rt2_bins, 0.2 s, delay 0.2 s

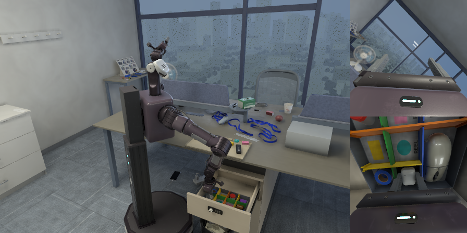R 307 -232 28, 1 0 -100, -81 -59 0, 35. L 295 441 999, 56 77 30, 46 -60 65, 110. Base. Camera -390 -1376 1179, 35 86 -38, 92 -40 -5

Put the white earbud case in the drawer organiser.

0 128 127 128 128 128 128 138 128 128 128 128 128 128 0 128 128 128
